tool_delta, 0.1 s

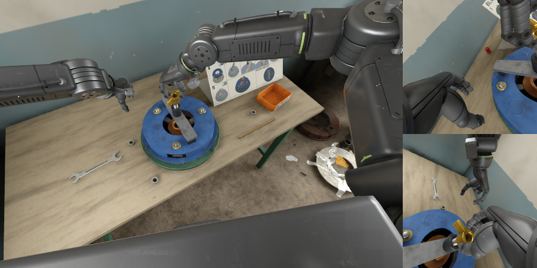R -86 406 390, 0 100 0, -96 0 27, 23, tips 13 19 105, 20 53 105, 5 56 105, -8 34 52, -18 33 46. L -240 434 392, 0 100 0, 4 0 -100, 50, tips 13 -8 105, 20 -70 105, 5 -71 106, -8 -34 55, -18 -33 50. Base. Camera 1453, 0 85 52, 100 0 0

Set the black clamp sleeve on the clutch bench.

R480462491500500508485t501515497i499492498m500492497r500500498l500500499 L566504492500500514500t500500500i500500500m500500500r500500500l500500500 B500500500
